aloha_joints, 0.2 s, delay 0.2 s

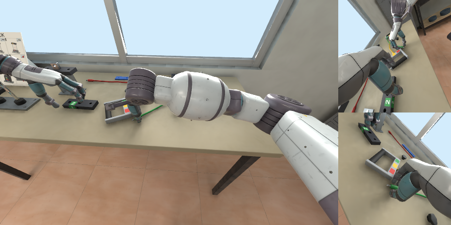R joints 106 23 -76 117 42 -87 63, 658 132 20, 1 0 -100, 92 40 1, 24, tips 22 37 153, 30 82 155, 6 82 154. L joints 116 77 -77 97 127 -70 -63, 677 414 103, 4 -13 -99, -23 96 -13, 83, tips 21 -6 153, 30 -110 155, 6 -110 155. Torso joints 288. Base. Camera 256 -3 440, 71 -2 -71, -3 -100 0
[2.030, 1.350, -1.348, 1.693, 2.215, -1.226, -1.104, 0.70, 0.021, -0.006, 0.153, 0.030, -0.110, 0.155, 0.006, -0.110, 0.155, 1.846, 0.400, -1.327, 2.045, 0.732, -1.520, 1.107, 0.20, 0.022, 0.037, 0.153, 0.030, 0.082, 0.155, 0.006, 0.082, 0.154, 0.288, 0.000, 0.000, 0.000]

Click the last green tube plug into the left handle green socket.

[2.030, 1.348, -1.348, 1.690, 2.215, -1.227, -1.105, 0.70, 0.021, -0.006, 0.153, 0.030, -0.110, 0.155, 0.006, -0.110, 0.155, 1.842, 0.401, -1.333, 2.043, 0.727, -1.516, 1.103, 0.14, 0.022, 0.040, 0.154, 0.030, 0.076, 0.155, 0.006, 0.077, 0.154, 0.288, 0.000, 0.000, 0.000]
